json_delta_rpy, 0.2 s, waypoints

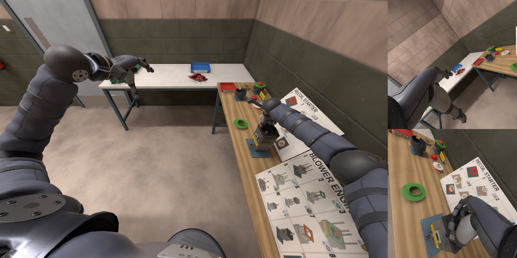R 741 -213 1031, 0 -1 -100, 85 -52 0, 6, tips 17 32 106, 18 63 108, 6 43 72, -10 41 64, -22 39 57. L 518 330 1326, 47 -5 -88, -88 8 -47, 96, tips 15 13 123, 24 -106 124, 6 -106 126, -10 -40 66, -22 -39 60. Base. Camera 127 22 1555, 66 19 -72, 27 -96 0

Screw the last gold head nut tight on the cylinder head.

{"right": {"position": {"x": 0.0, "y": 0.1, "z": -0.3}, "rotation": {"roll": 0.0, "pitch": 0.0, "yaw": 6.0}, "thumb": {"thumb_x": 0.1, "thumb_y": 0.0, "thumb_z": 0.0}, "index": {"index_x": -0.3, "index_y": -0.2, "index_z": -0.1}, "middle": {"middle_x": 0.0, "middle_y": 0.0, "middle_z": 2.0}, "ring": {"ring_x": 0.0, "ring_y": 0.0, "ring_z": 1.3}, "little": {"little_x": 1.0, "little_y": 0.0, "little_z": 2.0}}, "left": {"thumb": {"thumb_x": 0.0, "thumb_y": 0.1, "thumb_z": 0.3}, "index": {"index_x": 0.0, "index_y": -0.3, "index_z": 0.0}, "middle": {"middle_x": -0.1, "middle_y": 0.3, "middle_z": -0.1}, "ring": {"ring_x": -0.1, "ring_y": -0.1, "ring_z": -0.7}, "little": {"little_x": 1.0, "little_y": -0.1, "little_z": -0.5}}}
